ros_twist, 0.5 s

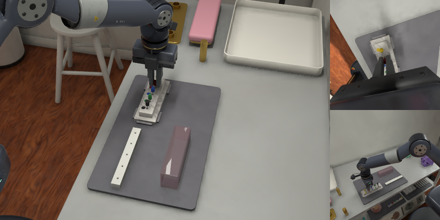R 424 499 62, -1 0 -100, 100 4 -1, 9. Camera 691 -339 833, -19 68 -71, 96 27 0

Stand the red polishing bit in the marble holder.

twist: {linear: {x: 0.000, y: 0.000, z: -0.001}, angular: {x: 0.00, y: 0.00, z: 0.00}}
gripper: {position: 0.024}
